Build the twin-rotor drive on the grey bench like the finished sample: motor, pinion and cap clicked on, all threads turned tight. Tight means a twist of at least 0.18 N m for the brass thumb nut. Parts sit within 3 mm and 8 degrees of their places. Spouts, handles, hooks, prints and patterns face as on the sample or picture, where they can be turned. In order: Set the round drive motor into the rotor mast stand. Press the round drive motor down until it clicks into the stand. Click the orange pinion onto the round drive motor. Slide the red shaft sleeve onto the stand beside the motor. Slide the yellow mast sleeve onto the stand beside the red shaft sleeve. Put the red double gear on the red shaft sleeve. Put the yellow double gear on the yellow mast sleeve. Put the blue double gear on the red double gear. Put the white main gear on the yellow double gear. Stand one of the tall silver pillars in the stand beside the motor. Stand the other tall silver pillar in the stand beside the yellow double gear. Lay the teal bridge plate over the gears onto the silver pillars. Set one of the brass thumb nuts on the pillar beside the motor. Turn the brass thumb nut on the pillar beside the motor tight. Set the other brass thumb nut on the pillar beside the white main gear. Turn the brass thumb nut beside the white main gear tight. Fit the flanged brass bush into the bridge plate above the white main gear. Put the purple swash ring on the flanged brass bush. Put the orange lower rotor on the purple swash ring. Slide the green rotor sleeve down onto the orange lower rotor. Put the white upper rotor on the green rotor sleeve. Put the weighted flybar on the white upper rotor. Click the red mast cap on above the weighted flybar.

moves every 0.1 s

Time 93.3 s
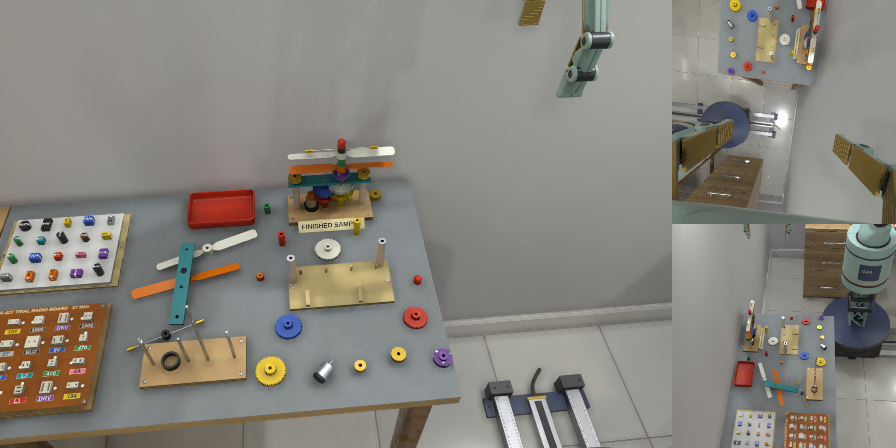C551 R576617429500600500490500600176e626465346

hold
B500501504
B500505515
B500509529
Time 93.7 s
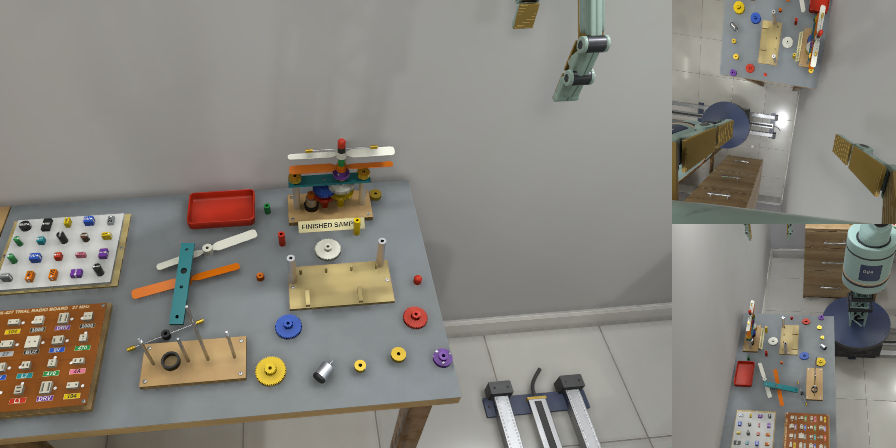C551 R572617425500600500488500599176e626465344

B500514543
B500518554
B501521563
B503522569
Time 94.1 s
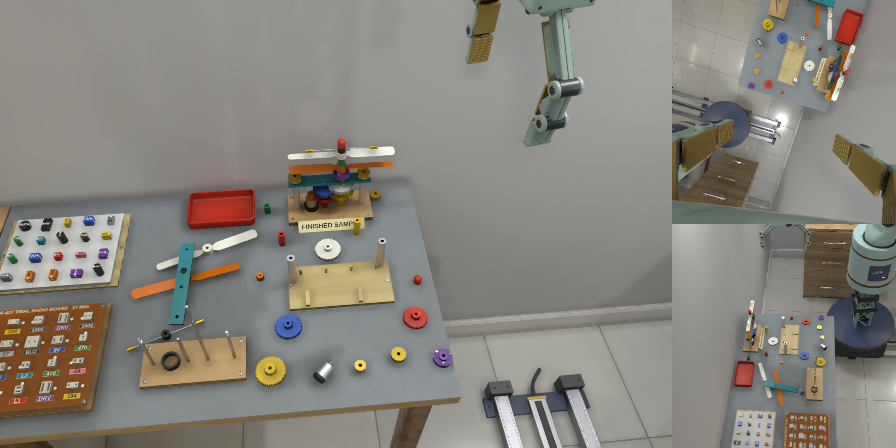C551 R552617399500600500471500596176e619465330

B504523573
B505523573
B506522570
B507519563
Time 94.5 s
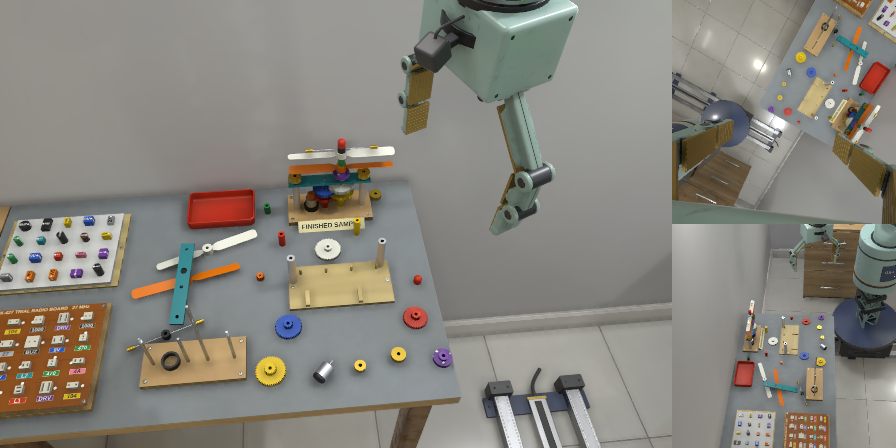C551 R531617361501600501451500587176e612465309

B507516555
B505513544
B504509531
B503504516
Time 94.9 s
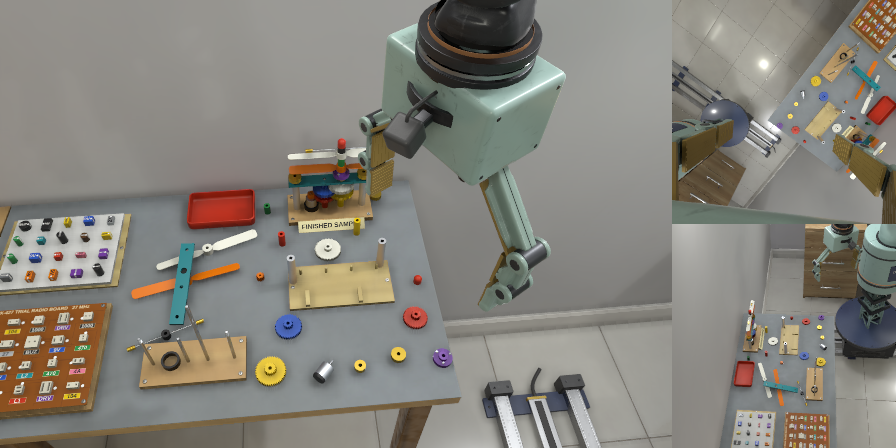C551 R523617339501600501441499581176e609465294

hold
hold
hold
hold
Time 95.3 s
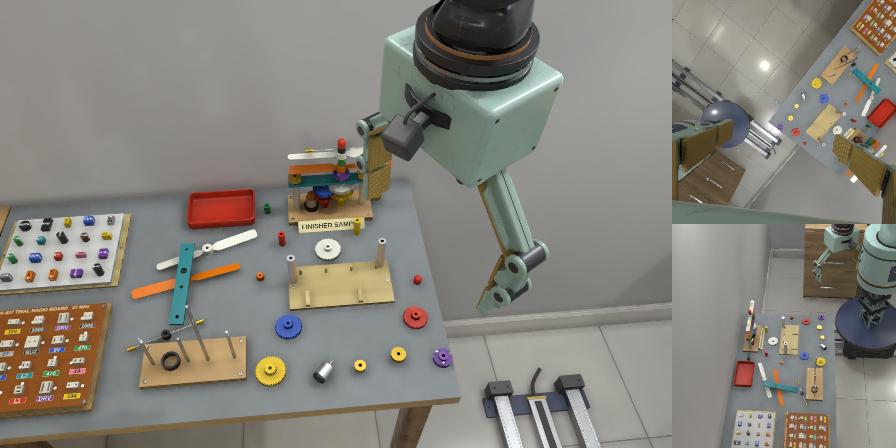C551 R523617339500600500441500580176e609465294

hold
R498506501500499500460
R495514502499499501460
R489527504498497502460
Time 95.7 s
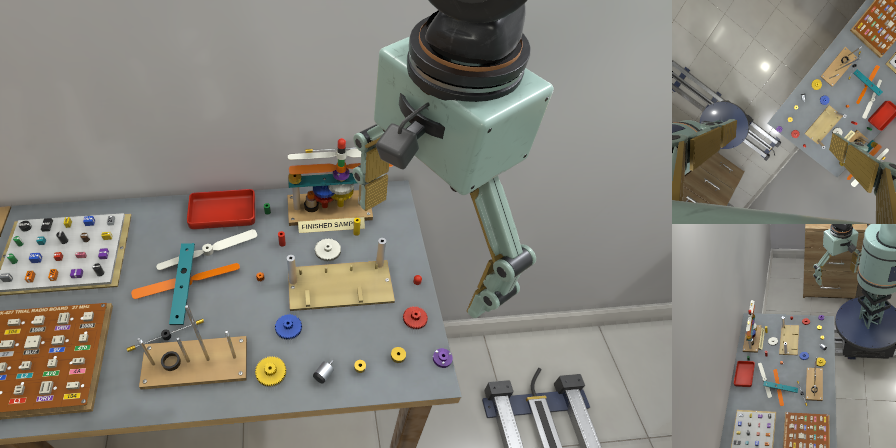C551 R521621339499600499439500580160e607466295

R486538505497495502460
R482547506496494503460
R481550507496494504460
R481550507496493505460
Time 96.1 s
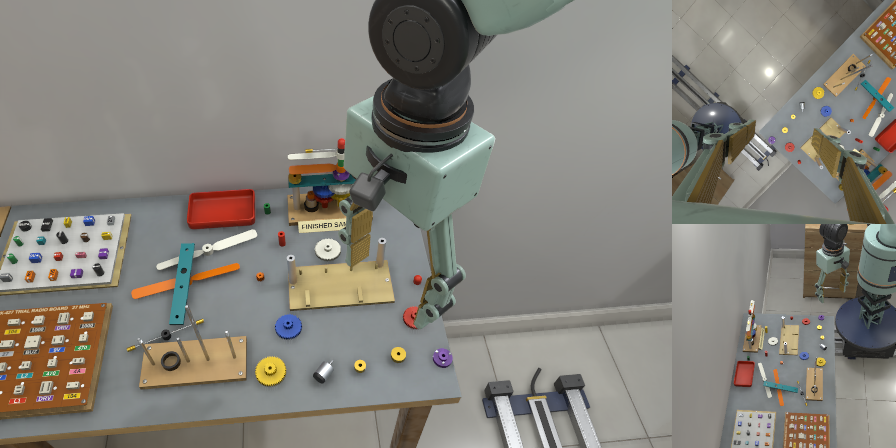C551 R513641342497600493432503573103e593474305

R481551507496493506460
R481551507496494506460
R481551507497494506460
R480551507497494506471
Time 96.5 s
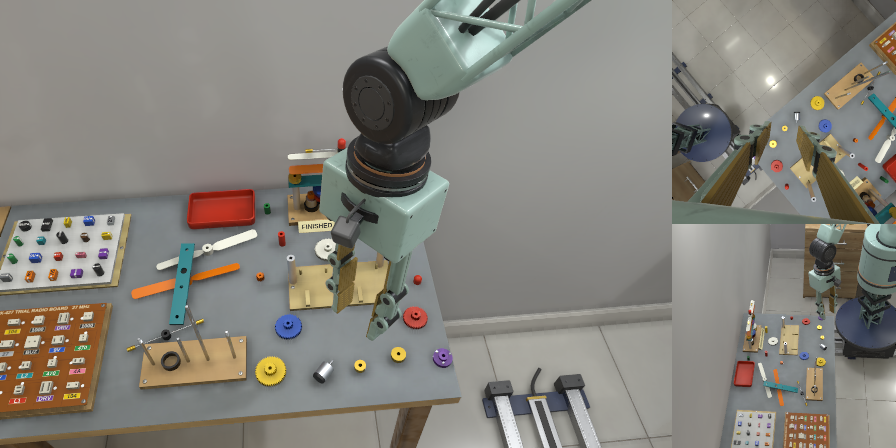C551 R505664345492599486425503566045e577487317

R481551507497494506500
R482551507497494506500
R483550506498495506500
R486542505498496505500
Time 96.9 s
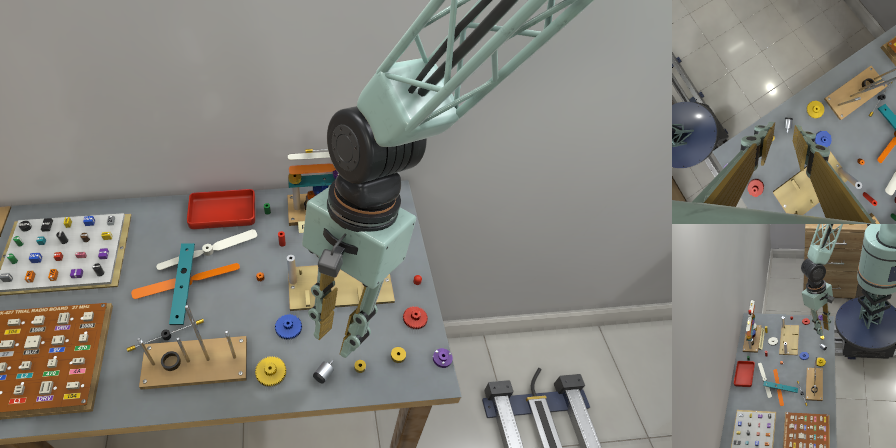C551 R497686347488597480419502559038e563503329

R490532503499497504500
R494521502
R498511501
R500504501
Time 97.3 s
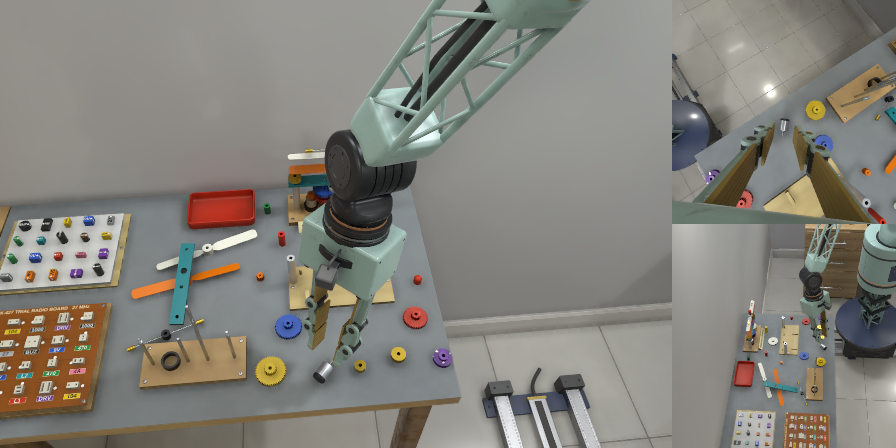C551 R495694348486597479418501557038e558511334

R500501500
hold
hold
R500507500
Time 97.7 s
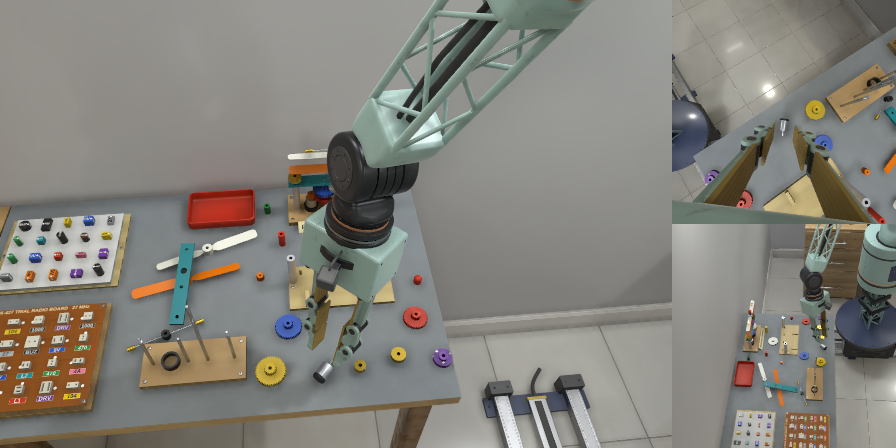C551 R495694348485597479418500558038e558511334

R500515500
R500523500
R500526500
R500524500
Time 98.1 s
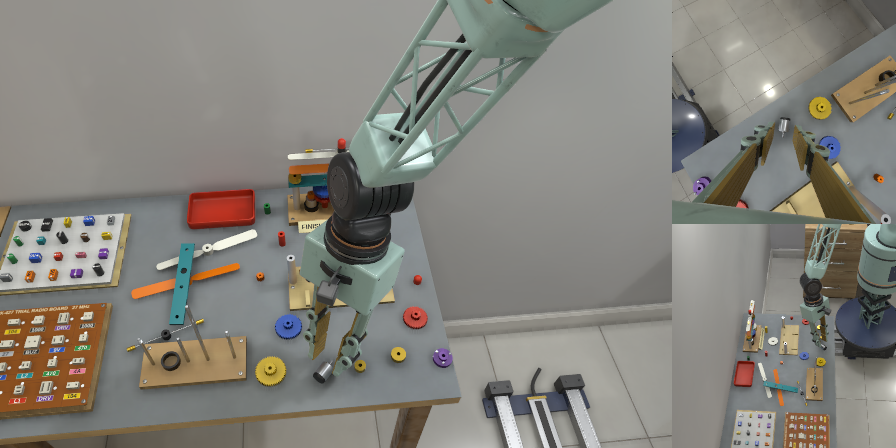C551 R495705348486597479418501557038e553517336

R500519500
R500511501
R500507501
hold
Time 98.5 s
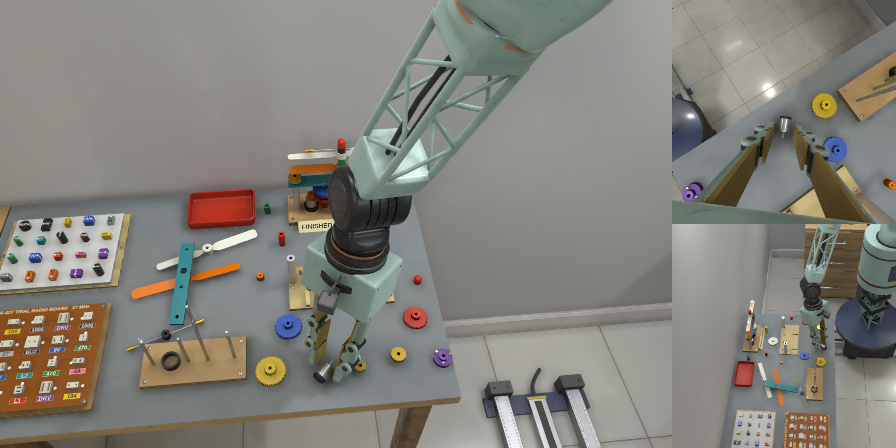C551 R495709348485597479418500557038e551521338

hold
hold
R500500499500500500462
hold
R500500500
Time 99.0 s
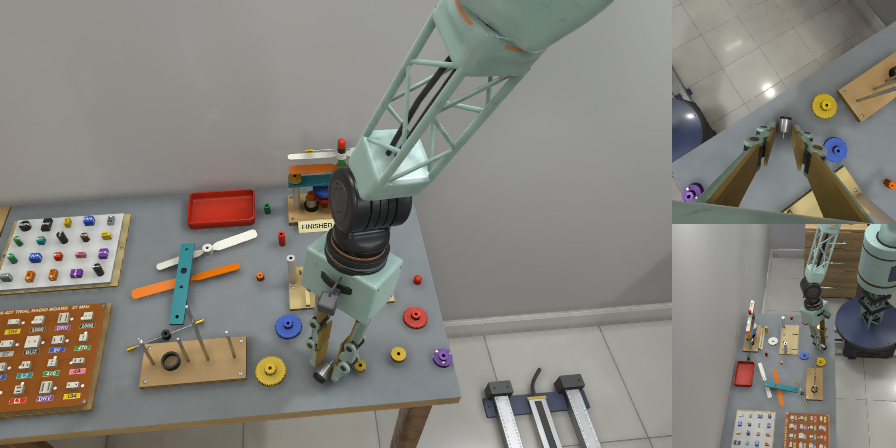C551 R495709348485597479418500558025e551521338

hold
hold
hold
hold
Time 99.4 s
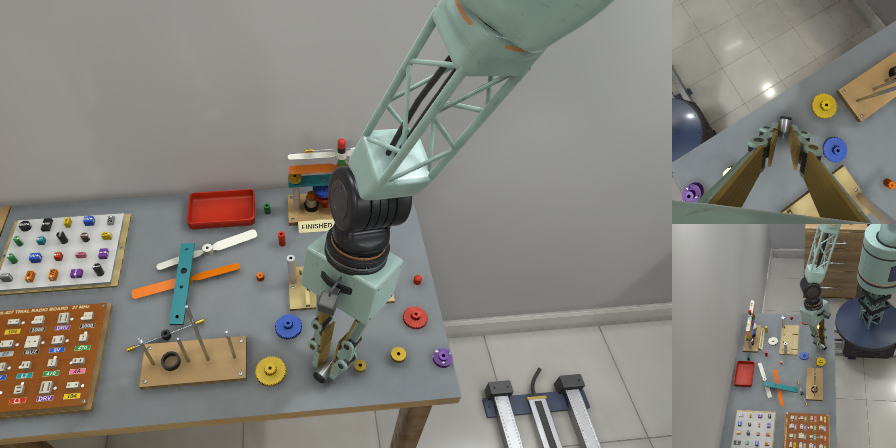C551 R495709348485597479418500558021e551521338

hold
R500494500
R500485500
R501472500
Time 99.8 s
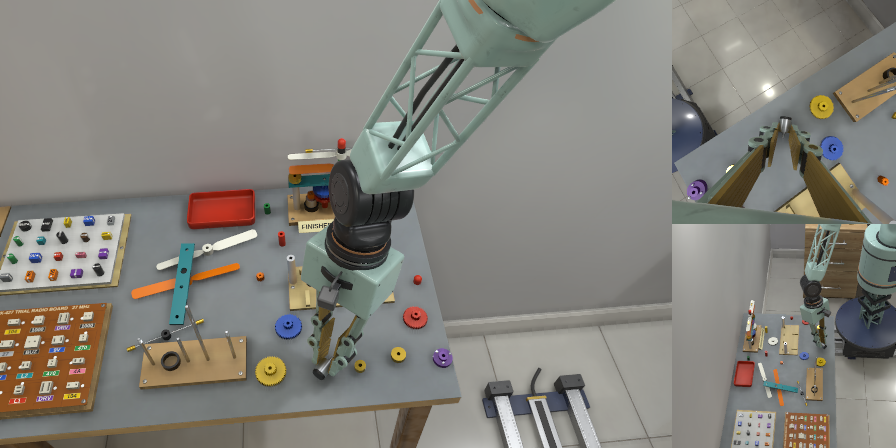C551 R495705348485597479418500558021e552519337

R501463500499501500500
R500463499497505501500
R499470499494510502500
R498478498491514502500
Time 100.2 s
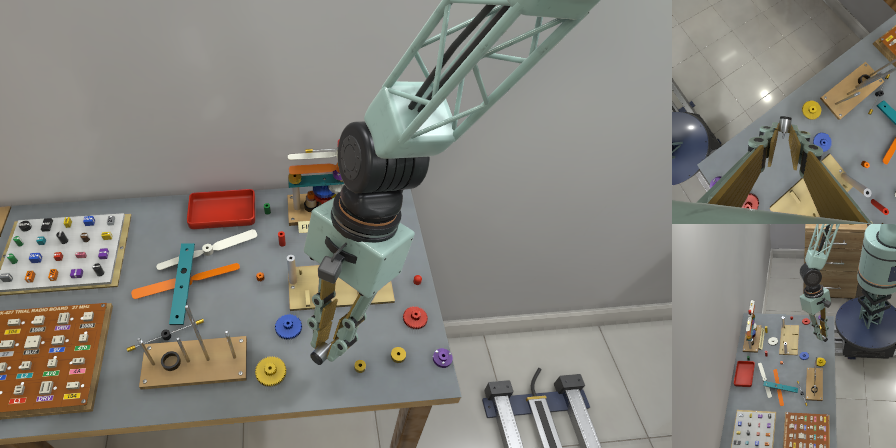C551 R495690348481595477425501566021e560508334

R497482498489516503500
R495485497489516503500
R495485497490515503500
R495485496490515502500
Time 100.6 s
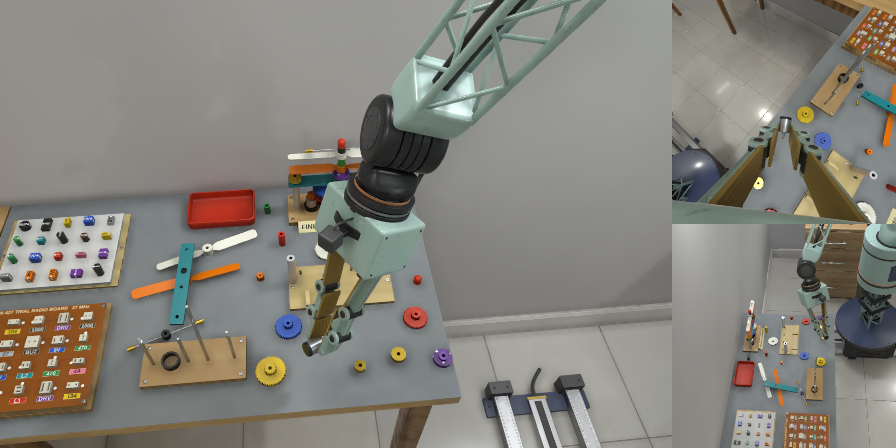C551 R493683346471590469443510582021e566505337

R494486495489515502500
R493487495488515502500
R492488494488515501500
R491489493488515501500
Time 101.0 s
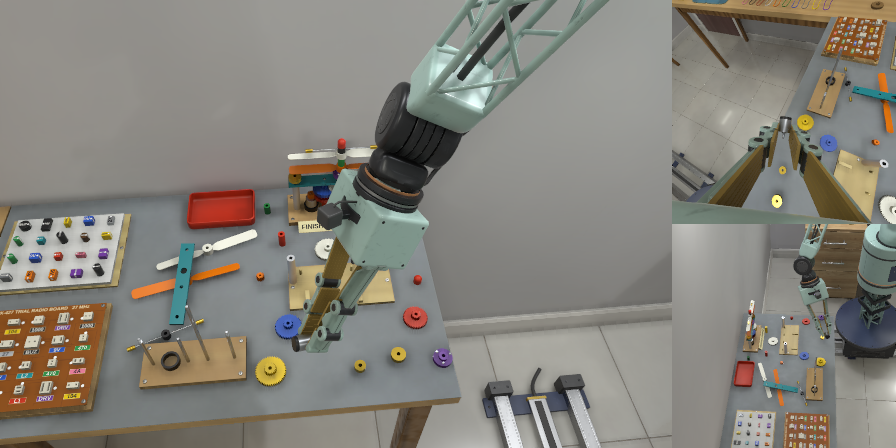C551 R490677344462584462463524590021e569504339

R490490492489515501500
R490491492489515501500
R489491492488515500500
R489492492487514500500
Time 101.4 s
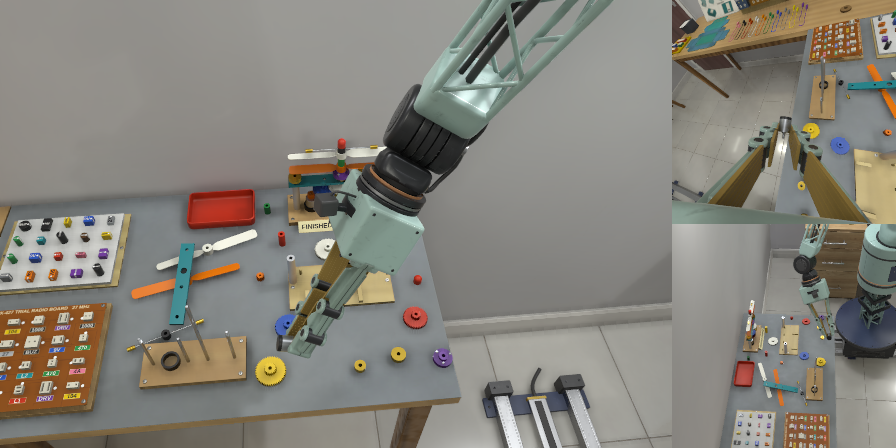C551 R485673340453578458485539591021e570504339

R489493491487513500500
R489495491487514500500
R488495491487514499500
R488495491487513499500
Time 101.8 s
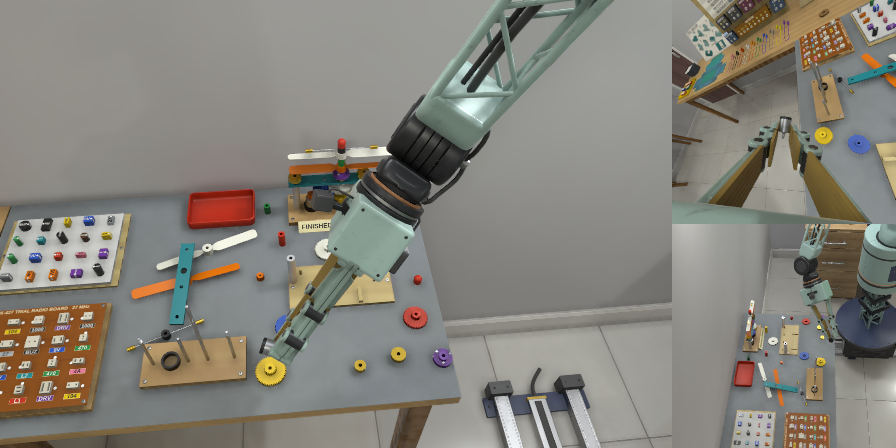C551 R480671336446571455505556583021e568506341

R488495490487513499500
R488495491487513499500
R487496492487513498500
R486496493487513498500
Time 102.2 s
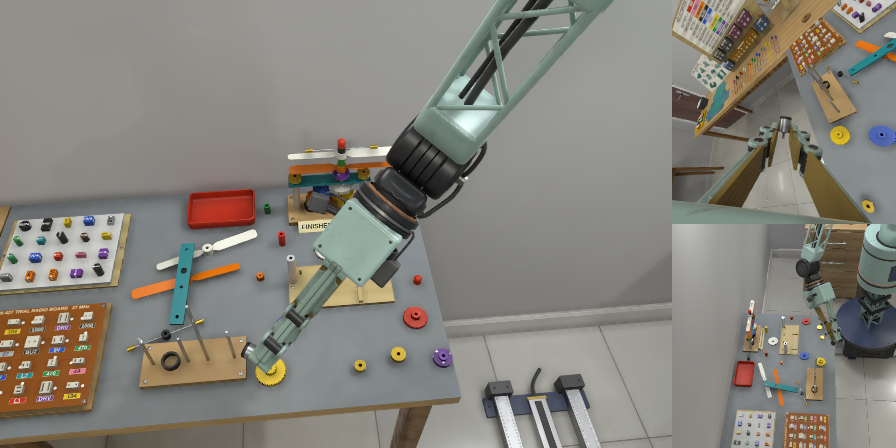C551 R475669332439564453522570568021e566507341

R486496493487513498500
R486495494486512498500
R486495495486512498500
R485495496486512498500
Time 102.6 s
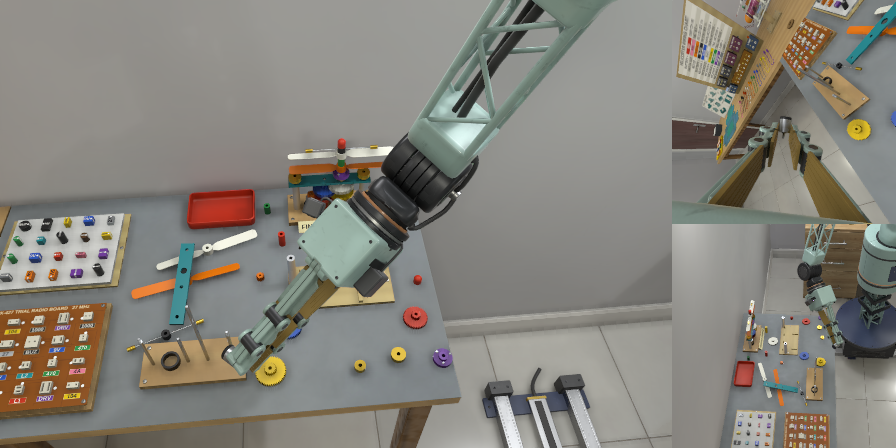C551 R468667330433558453537581546021e563510341

R485494497487512498500
R485495499486512498500
R486495501486512498500
R485495502486512498500
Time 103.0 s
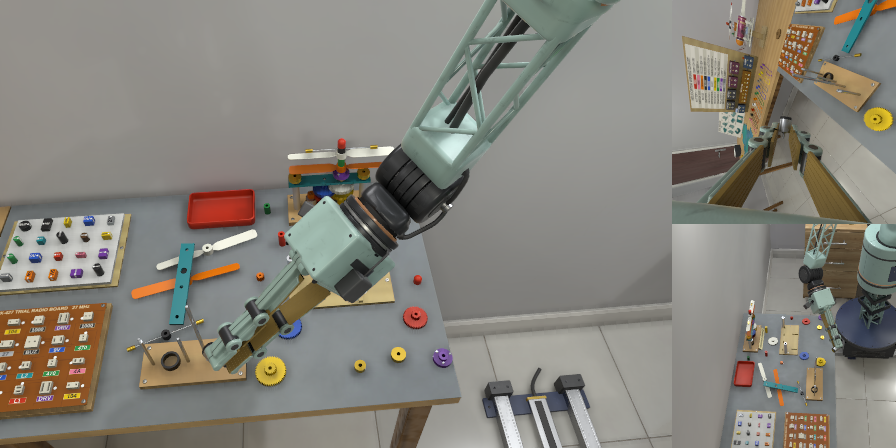C551 R462665329427551454547586521021e561512340

R485495502486512497500
R485495504486512497500
R486495505486511498500
R487495506485511498500
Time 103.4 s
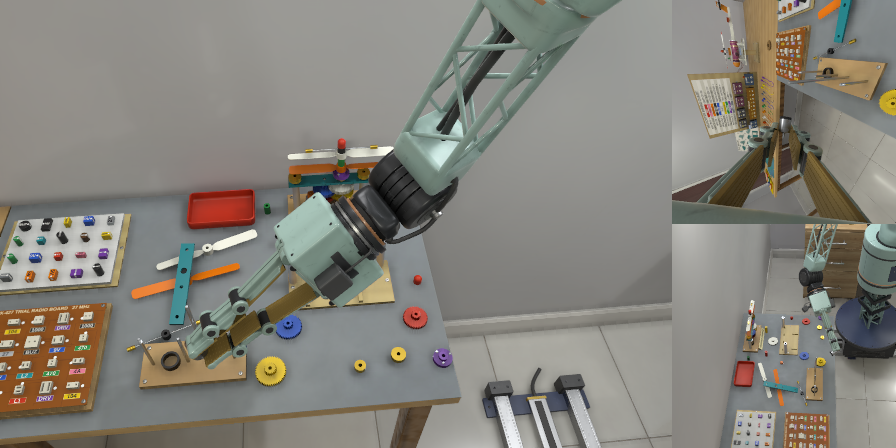C551 R455662331422546457553584494021e559515341

R486496507485511497500
R486496508486511497500
R487495508486511497500
R488495509485512498500
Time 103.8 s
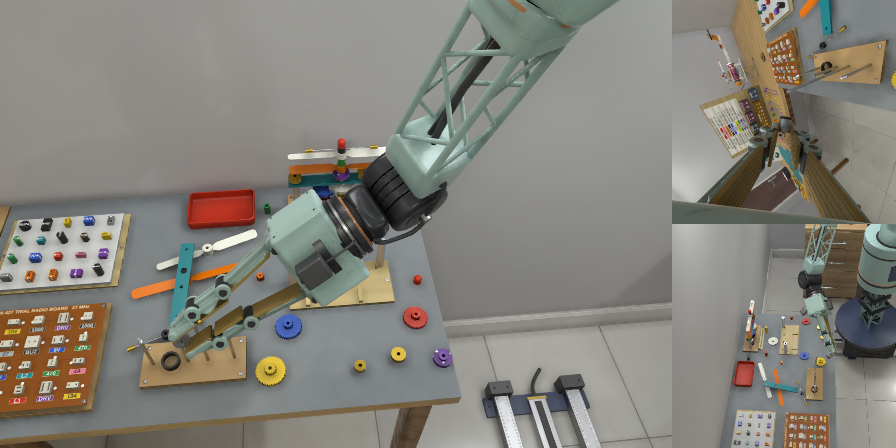C551 R449660334418541460555577466021e557517341

R488496510485511498500
R488497510486511498500
R488497510486511497500
R488498510485511497500
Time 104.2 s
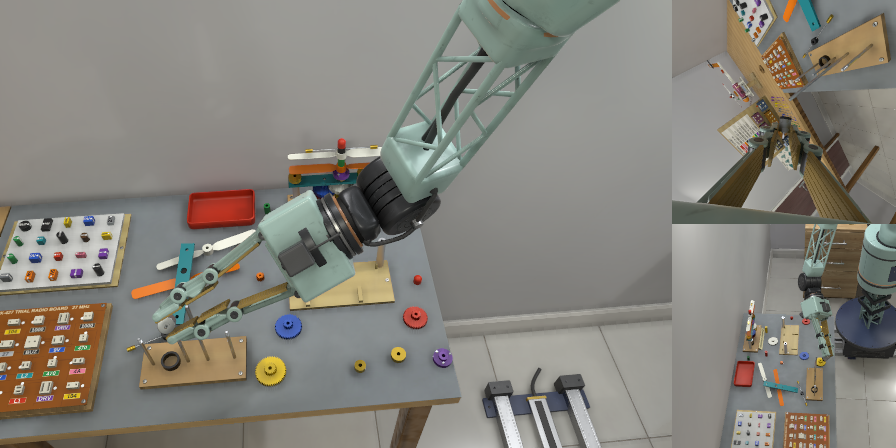C551 R444659339414537465551563442021e555519342

R488500511485511498500
R488501511485511498500
R488502510486511498500
R489504509486511498500
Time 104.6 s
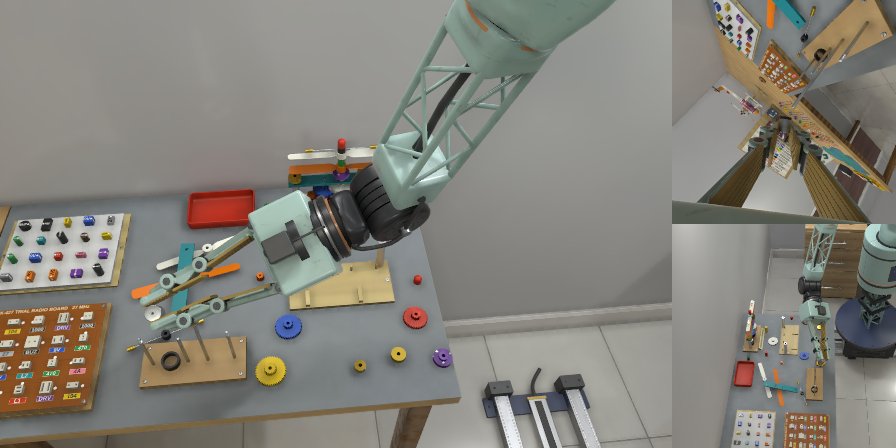C551 R438660343410533471542546422021e552522342

R490507509485512499500
R490509508485512499500
R491511507485511499500
R493513506486511499500
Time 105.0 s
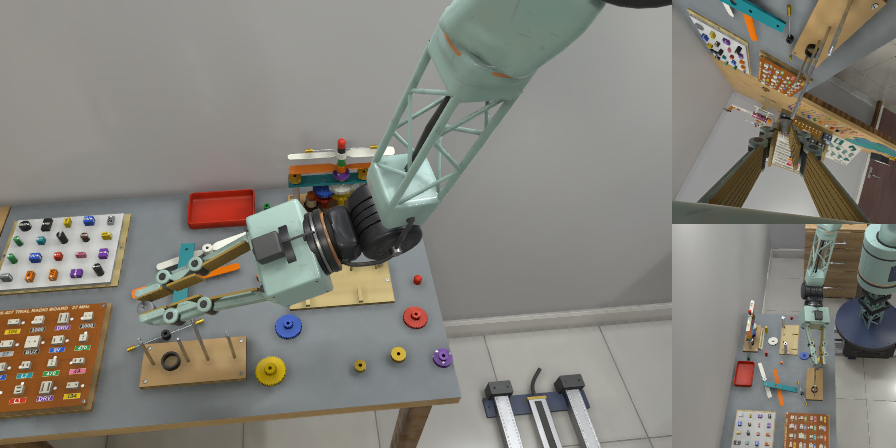C551 R434664347407529479529524407021e548528342

R495514505486512500500
R496515503485512500500
R498518502486511500500
R499531501490508500500
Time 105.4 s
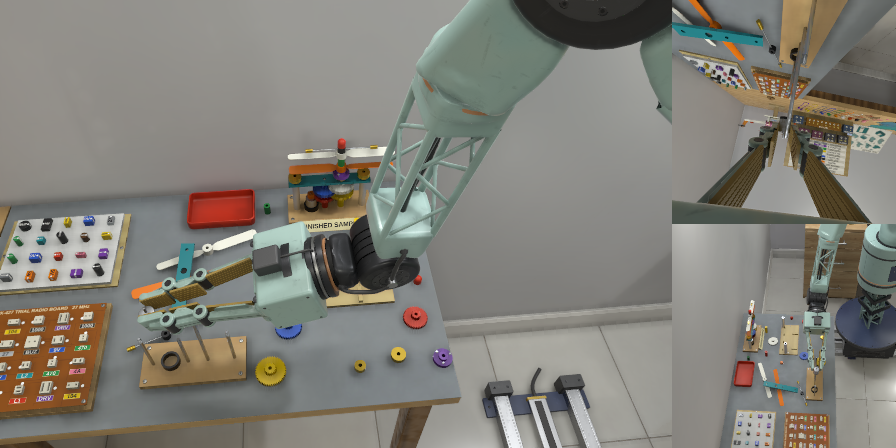C551 R433672348404527488514503401021e542534341

R499543501494505501500
R499551501
R500551500
R501543500
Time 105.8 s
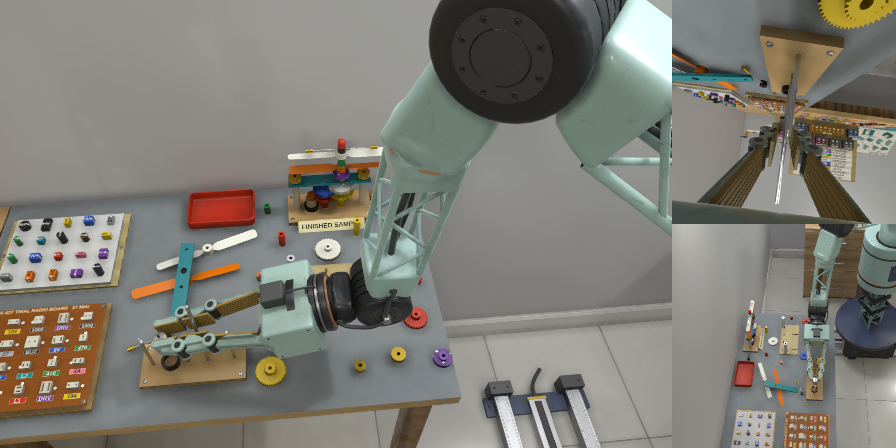C551 R432693348404525489511500401021e534553345

R500533500
R500520500
R500511500
R501504500
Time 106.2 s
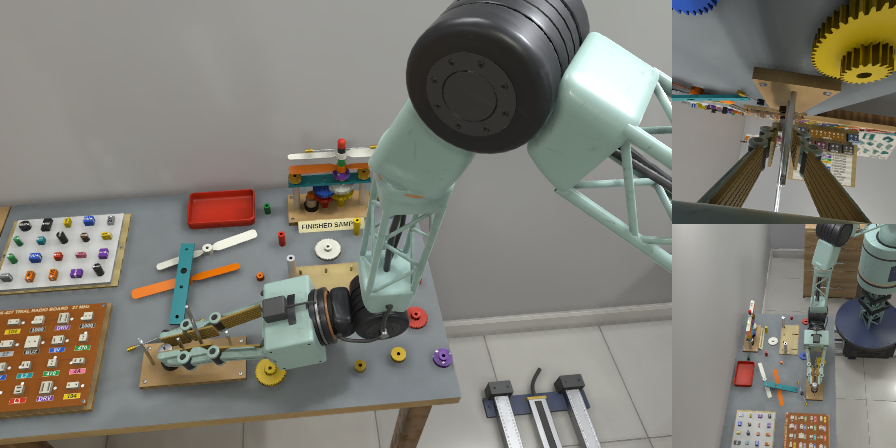C551 R433701348404525490511500401021e530563347

hold
hold
hold
hold
R500502500
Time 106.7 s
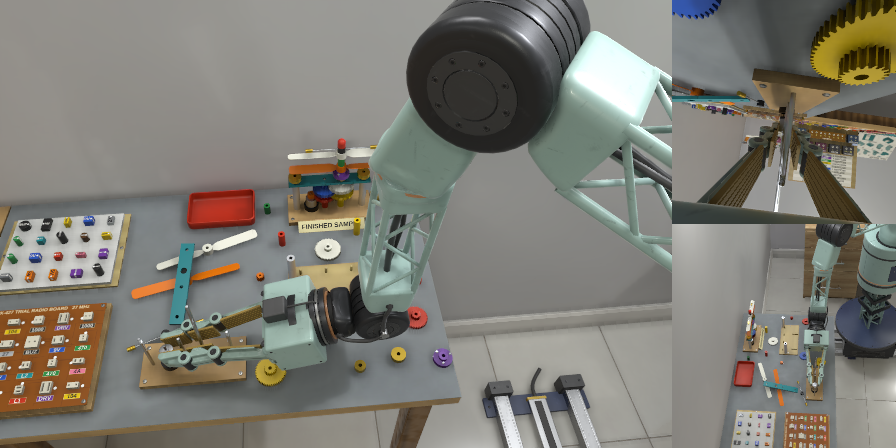C551 R433701348404526490511500401021e530563347

R500504500
R500505500
R500505500
hold
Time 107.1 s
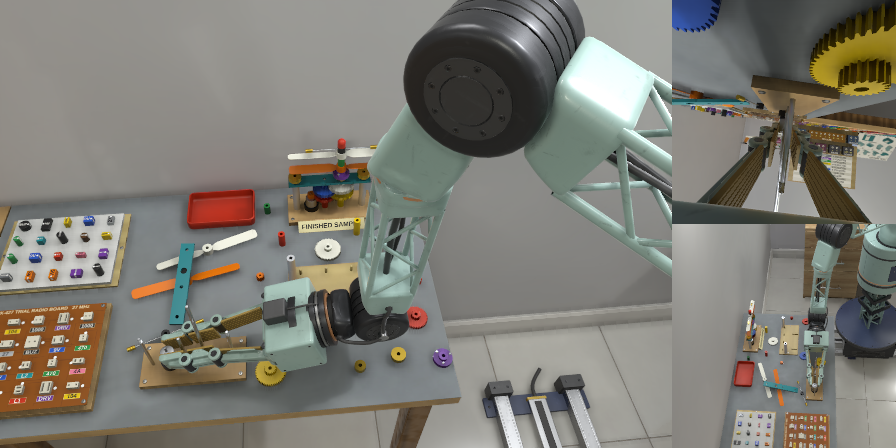C551 R433703348404525490511500401021e530565347

hold
hold
hold
R501504500
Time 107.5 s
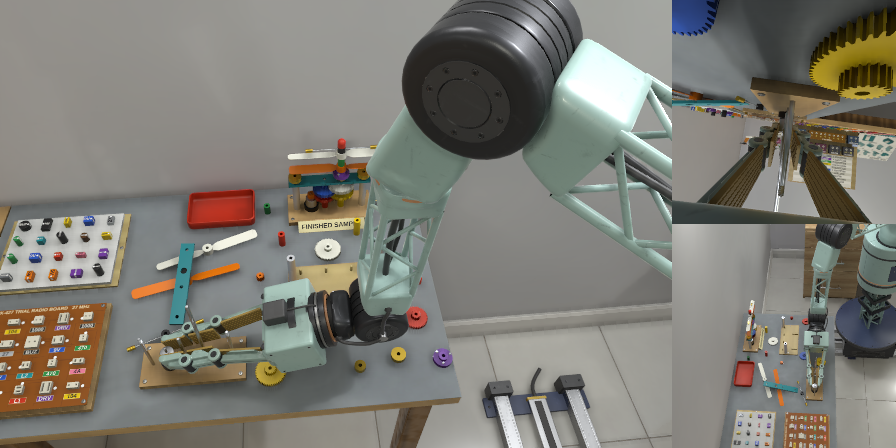C551 R432703348404525490511500401021e530565347

R500507500
R500509500
R500507500
R500510500
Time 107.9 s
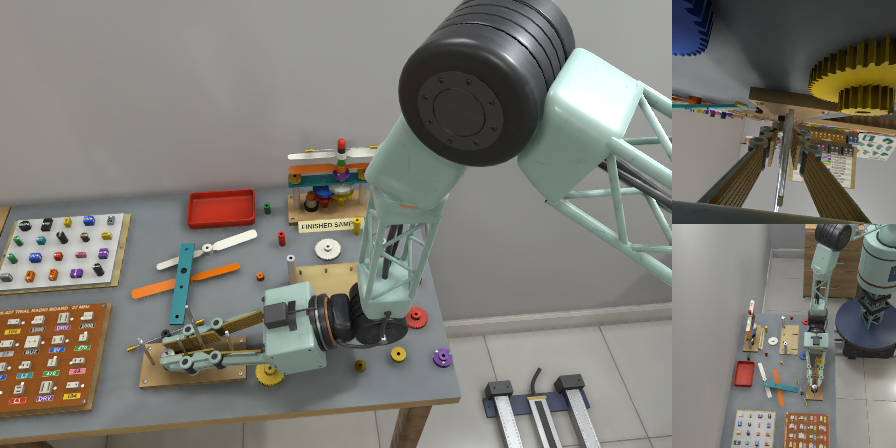C551 R432705348404524490511500401021e529568348

R500512500
R500513500
hold
hold
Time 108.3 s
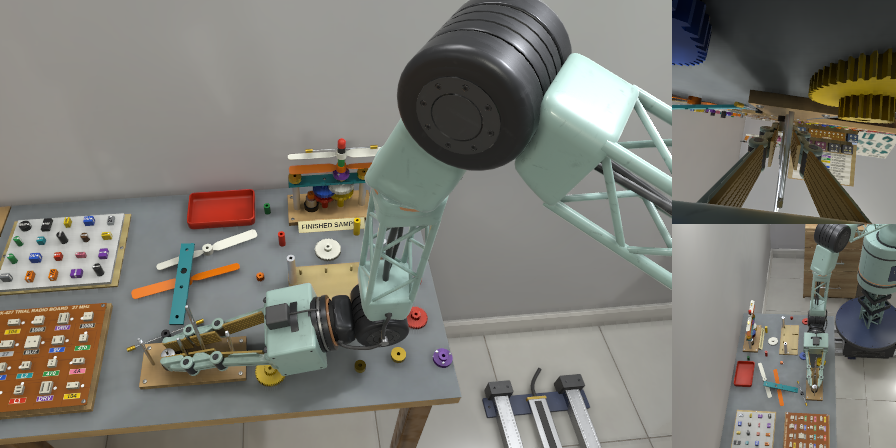C551 R433705348403522489511500401021e529570348

R500507499
R500503499
R500500500
R500498500
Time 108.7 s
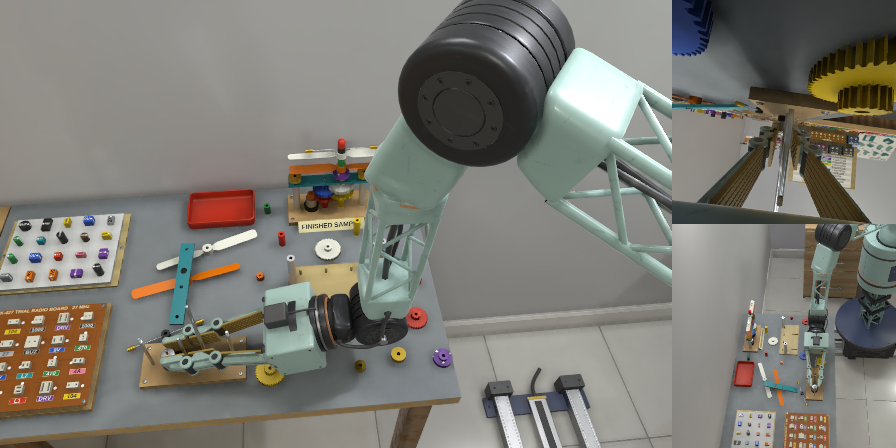C551 R432705348404525490511500401021e529567347

R500497500
R500498500
hold
hold
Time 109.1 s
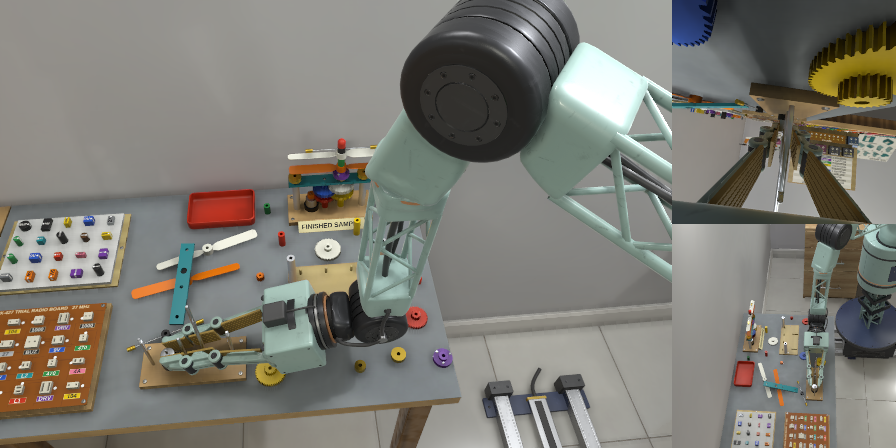C551 R432705348404526490511500401021e529566347

R500497500
R500496500
R500499500
R500503500
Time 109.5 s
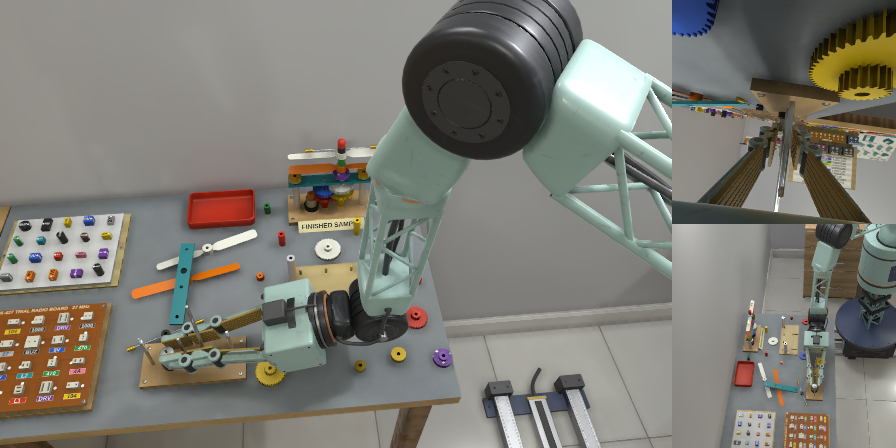C551 R432704348404526490511500401021e530565347

R500504500
R500503500500500500514
R500502500
hold
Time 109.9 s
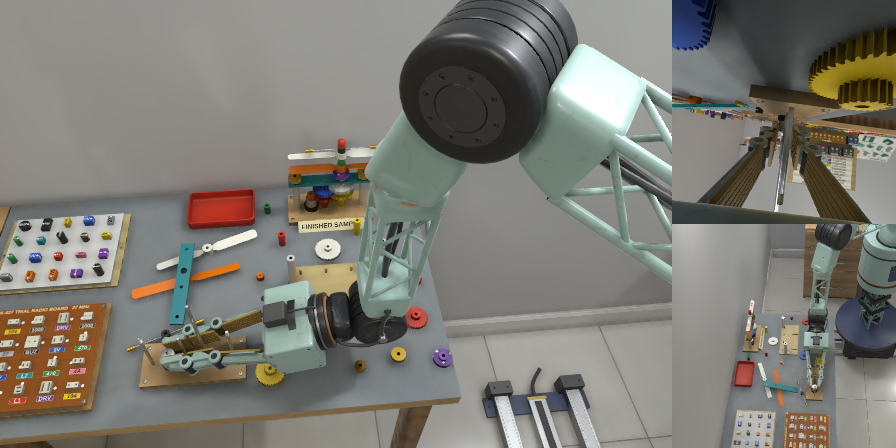C551 R432705348404526490511500401024e529567347

hold
hold
hold
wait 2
R500494500
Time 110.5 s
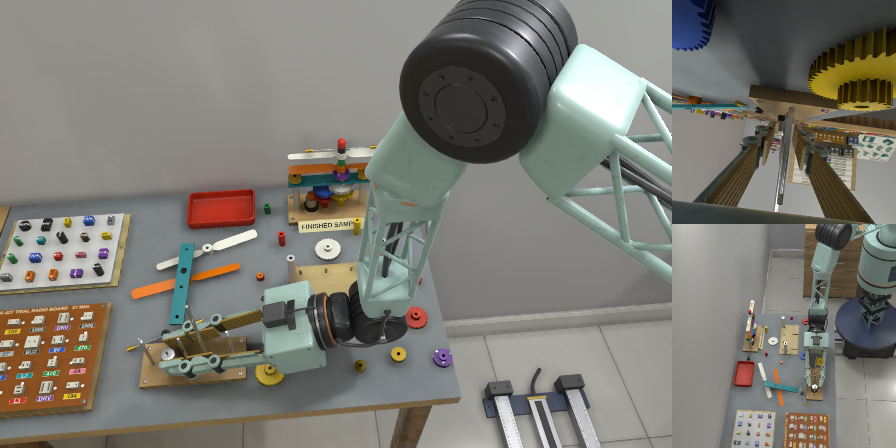C551 R432705348404526490511500401036e529567347

R500487500500500499500
R500483500500499494500
R499484499500499488500
R498483499499498484500
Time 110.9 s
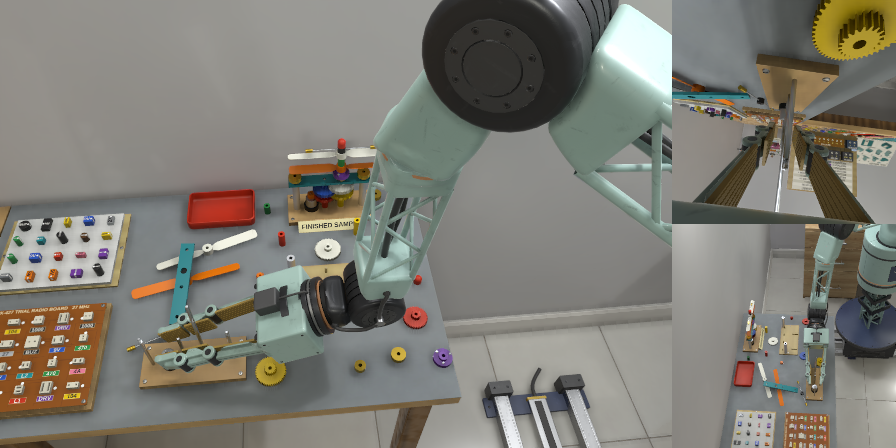C551 R432698348407536488512499401036e532555344

R498483500499498481500
R499484501500498479500
R499484499500498479500
R499486499500499481500
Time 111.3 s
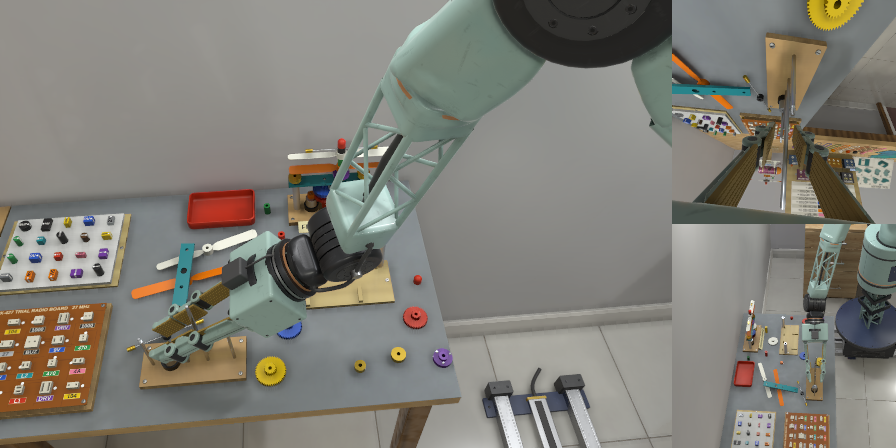C551 R431691348421560485514494401036e540535337

R499487500500499482500
R498487500501499484500
R498488500501499487500
R499490499501499489500
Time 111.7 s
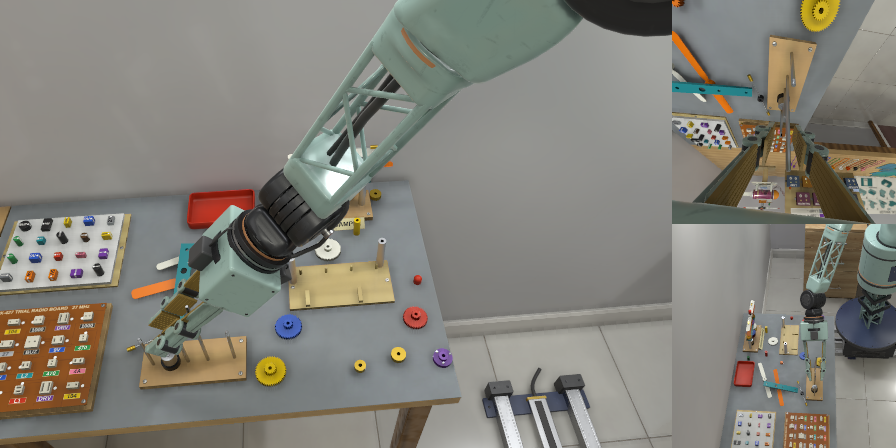C551 R431686348436575485514492401036e543525330

R499490500500500490500
R499489499500500491500
R499490499501499491500
R498489499501499491500
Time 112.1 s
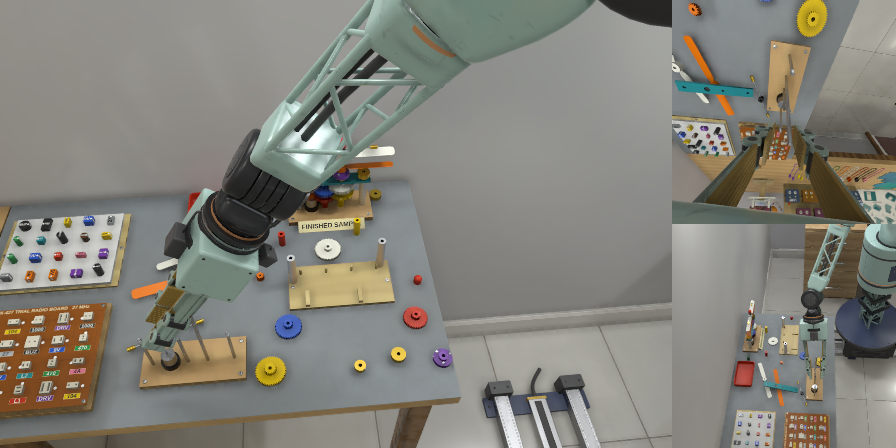C551 R430681348446583485514491401036e544521326

R498488500500500492500
R499489500500500492500
R499489499501499490500
R499489499501499489500
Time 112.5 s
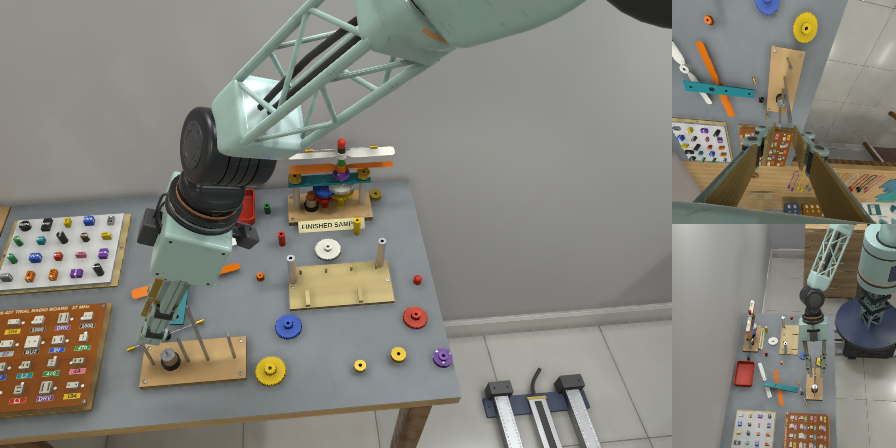C551 R429676347458589485514490401036e543520323

R499488500502500487500
R499487500503500485500
R498487499503499483500
R498487500505499482500
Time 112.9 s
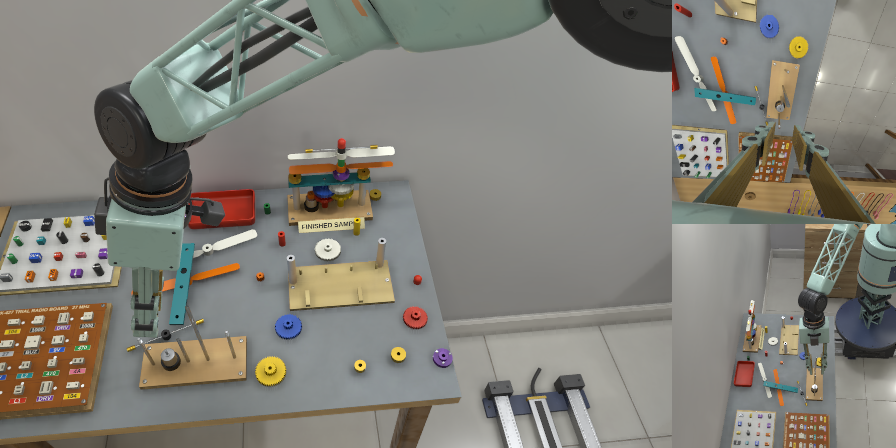C551 R429670348479597488512491401036e539523319

R498486500506500483500
R498487499507500485500
R499491500508500488500
R499501499506500493500
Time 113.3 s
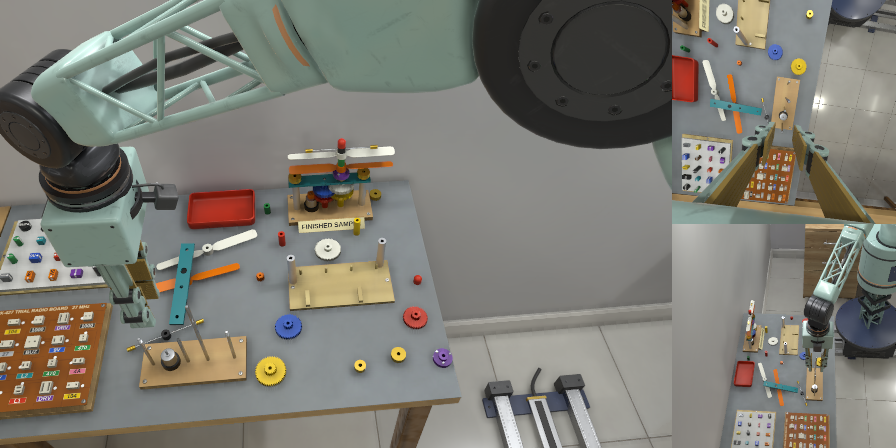C551 R428665348498600499511499401036e531531314

R499512498503500497500
R500527499
R499540499
R500547499
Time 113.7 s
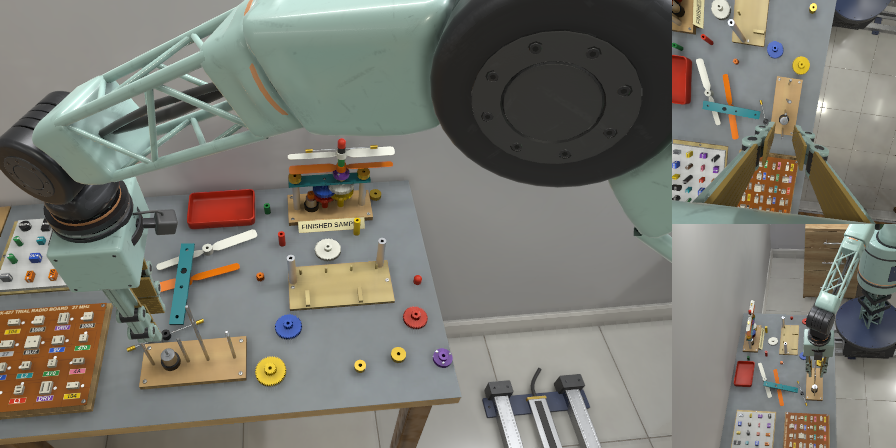C551 R428678348500600500511500401036e527537313

R500548499
R500542500
R501531500
R500518500
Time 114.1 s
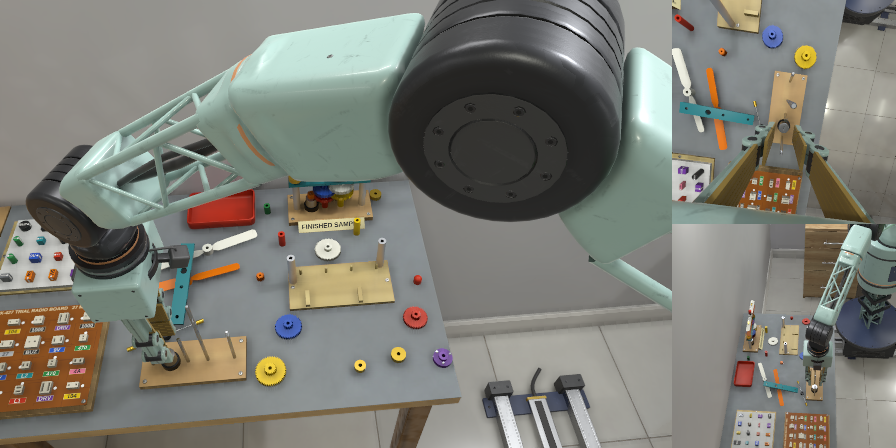C551 R428694347500600500511500401036e523547315

R500511500500500501476
R500508500
R500508500
R500509500
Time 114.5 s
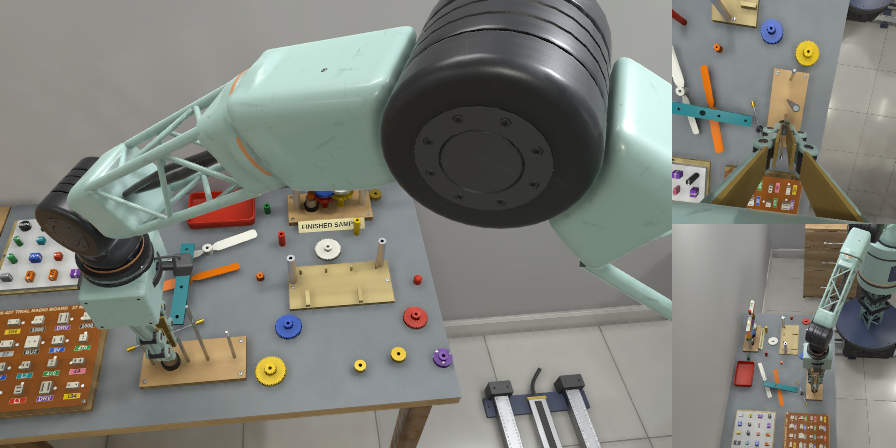C551 R428698348500600500511500401012e522549315

R500508500
R500507500
R500506500
R500507500
